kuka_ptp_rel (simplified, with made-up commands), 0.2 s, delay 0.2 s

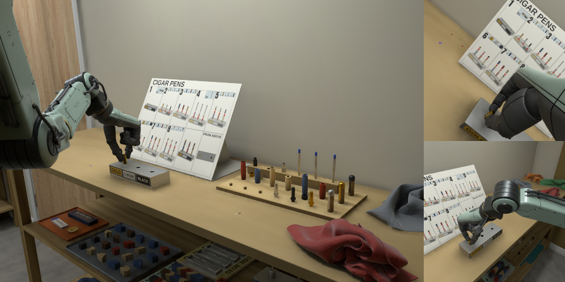R joints -64 12 94 -23 -73 37, 396 494 66, 4 3 -100, 89 45 5, 0, tips 19 44 148, 22 69 150, 8 54 76, -13 51 67. Torso joints 766. Camera 134 -702 414, 41 88 -26, 90 -43 -4

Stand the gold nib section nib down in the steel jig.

GRIP(0.2)
SET_ring({ring_x -1.0, ring_y 1.0, ring_z 0.1})
